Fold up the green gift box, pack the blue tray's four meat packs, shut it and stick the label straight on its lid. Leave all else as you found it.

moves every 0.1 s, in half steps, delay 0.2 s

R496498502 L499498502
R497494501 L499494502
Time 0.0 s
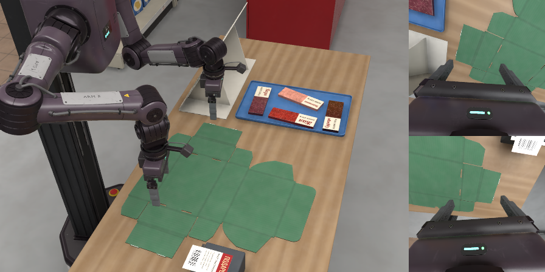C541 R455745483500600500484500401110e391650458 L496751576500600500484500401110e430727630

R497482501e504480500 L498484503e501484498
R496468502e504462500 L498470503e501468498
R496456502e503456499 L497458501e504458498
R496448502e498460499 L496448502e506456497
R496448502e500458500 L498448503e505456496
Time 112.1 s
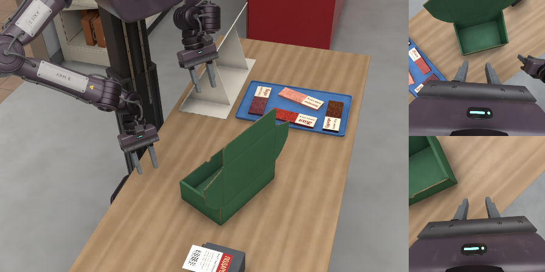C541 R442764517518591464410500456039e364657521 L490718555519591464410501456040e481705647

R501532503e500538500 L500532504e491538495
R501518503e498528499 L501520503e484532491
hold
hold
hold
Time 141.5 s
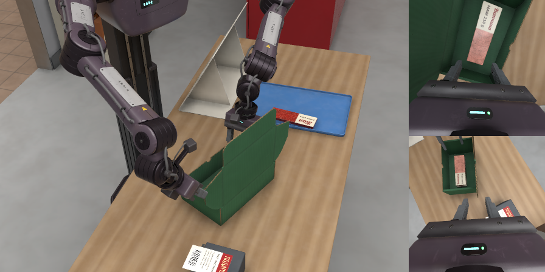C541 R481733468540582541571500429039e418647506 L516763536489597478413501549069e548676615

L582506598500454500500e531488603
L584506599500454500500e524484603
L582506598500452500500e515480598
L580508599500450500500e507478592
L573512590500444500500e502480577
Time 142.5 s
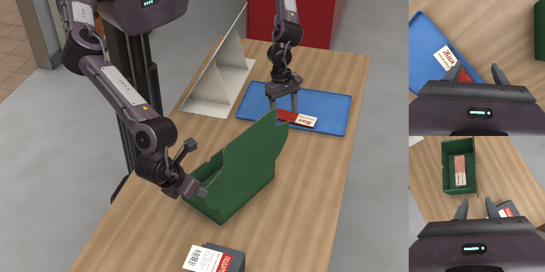C541 R481733468540582541571500429039e418648506 L557769584512597479413500452069e559669666

L532522557500436500500
L530522552500440500500
L518514533500462500500
hold
L499498502
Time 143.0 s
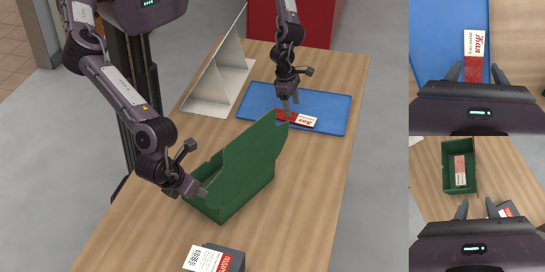C541 R481733468540582541571500429039e418648506 L566776599521597489454500411069e557669673

hold
hold
hold
L497500501
L497500498
hold
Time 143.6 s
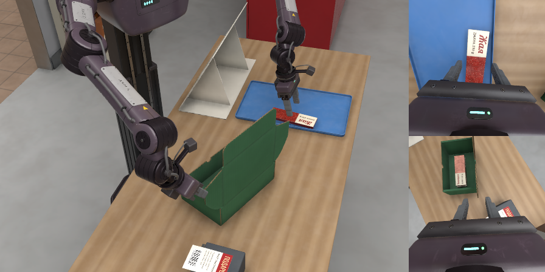C541 R481733468540582541571500429039e419648506 L566776599521597489455500411069e557669673

hold
hold
L481520512501502498497
L467542522e497512498
L473542519498502499500
L491530508
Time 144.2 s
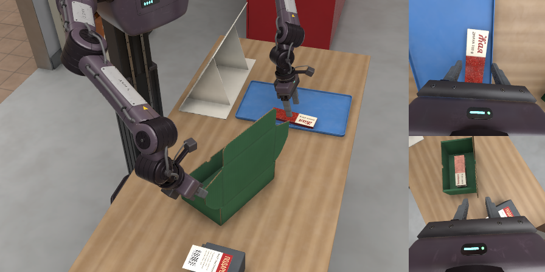C541 R481733468540582541571500429039e418648506 L565778600522597490455500411069e557670673

L499516506
L501504505
L501504505
L500508504
hold
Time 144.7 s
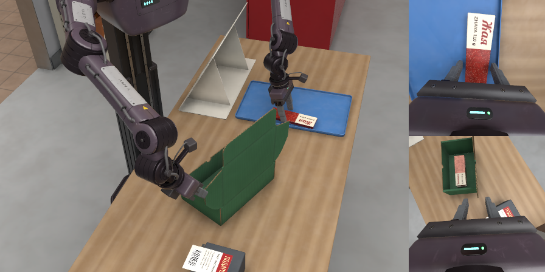C541 R481733468540582541571500429039e419648506 L562785603522597489454500411066e556672673

hold
L497498501500500500460
L497500501500500500460
L497500501500500500460
L499500502
L499498502500500500460
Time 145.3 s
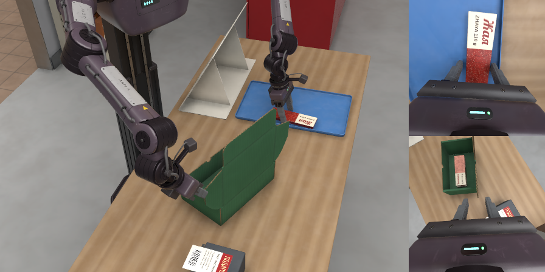C541 R481733468540582541571500429039e419648506 L562786603522597489454500411066e556672673

L499498502500500500490
L499498502500500500490
L499498502500500500490
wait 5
L489448487500510500500
L477398468500520500500
L459392442500536500500
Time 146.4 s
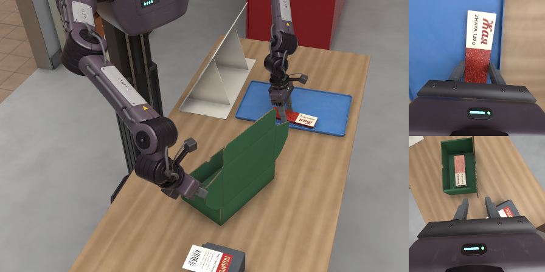C541 R481733468540582541571500429039e419648506 L562786603522597489454500411055e556672673

L444410420501552498500
L437416409501560498500e516504440
L435418408500562500500
L435420408500560500500
L434426409500560500500
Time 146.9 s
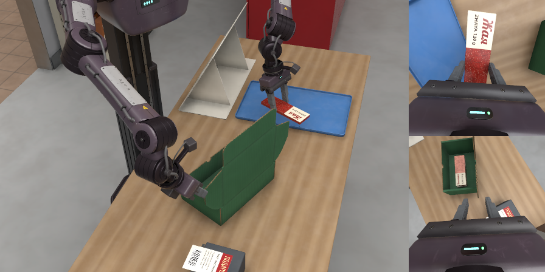C541 R481733468540582541571500429039e419648506 L550761586516597482424500435055e559668668

L432440406500564500500
L428462404500566500500
L427496403500566500500e485512390
L428524401500568500500e476514389
L428538401498568499500e463518391
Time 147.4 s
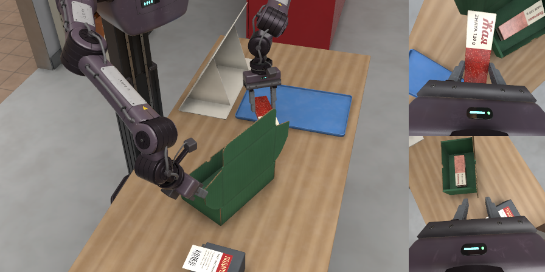C541 R481733468540582541571500429039e418647506 L532745560502597476401500490055e560671644

L426544404498566499500e451514392
L427548405498566499500
L433556411497562501500
L453580436497544501500
L475600467498524499500
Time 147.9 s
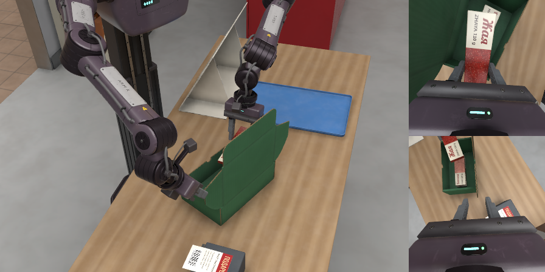C541 R481733468540582541571500429039e418647506 L512755533488597480415500552055e549674614

L493584492498510499500
L501550503497502501514
L503522506
hold
hold
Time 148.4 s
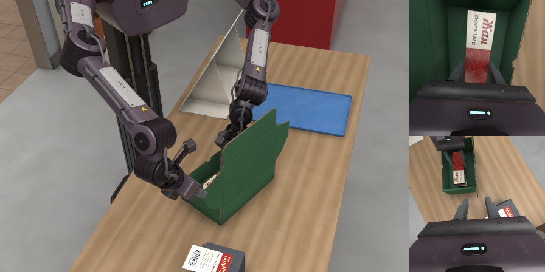C541 R481733468540582541571500429039e418647506 L505776523483597483430500571055e535680602

hold
hold
hold
hold
hold
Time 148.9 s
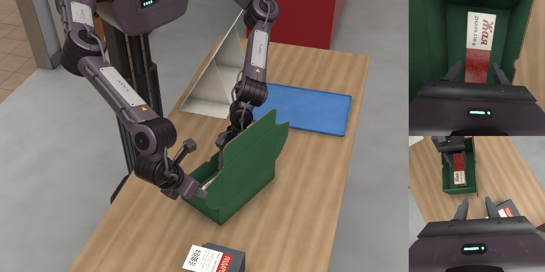C541 R481733468540582541571500429039e418647506 L505777523483597483429500571069e535680602

hold
L501498505
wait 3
R499496506 L501444505
R497496505498498499500 L505390512500500500471e543456509
L515374530499500502500
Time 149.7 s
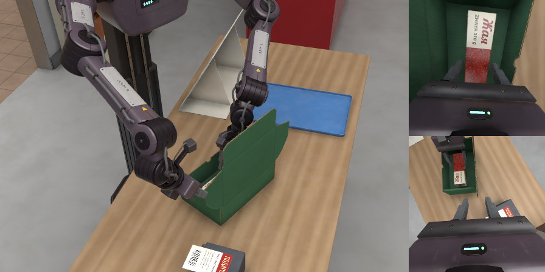C541 R481733468540582541571500429039e418647506 L505777523483597483429500571069e535680602

L523382552498500503500
R500496509 L530386561498500503500
L536390562498502503500e557442553
L553402556498502503500e555430557
L575418543497500505500e547430559
